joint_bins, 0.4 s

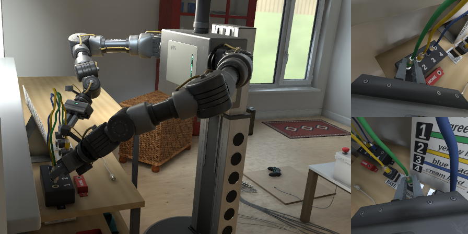R joints 87 39 -110 122 -29 -46 117, 560 -122 110, 64 39 -66, 52 -86 0, 16. L joints 87 44 -111 84 -18 9 82, 680 222 96, 45 -60 -66, -80 -60 0, 16. Torso joints 659. Base. Camera 950 1274 601, -51 -81 -29, -85 52 7

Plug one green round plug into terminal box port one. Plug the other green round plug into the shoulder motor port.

122 128 128 125 135 127 119 0 124 126 128 126 130 127 127 0 128 128 128 128
